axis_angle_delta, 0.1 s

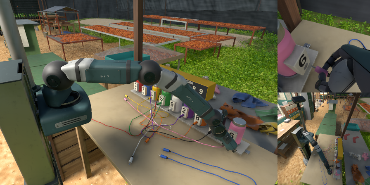R 725 -349 904, 48 37 -80, 10 -92 -37, 0, tips 18 35 105, 18 58 107, 5 40 64. Base. Camera 5 -672 1540, 46 76 -46, 85 -52 0

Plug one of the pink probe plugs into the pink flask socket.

position: -0.1 0.2 0.0; rotation: 0.15 0.81 0.57 4.4; thumb: 0.2 1.6 -0.8; index: 0.4 -1.6 -1.0; middle: 0.0 0.0 0.0
base: 0.0 0.0 0.0
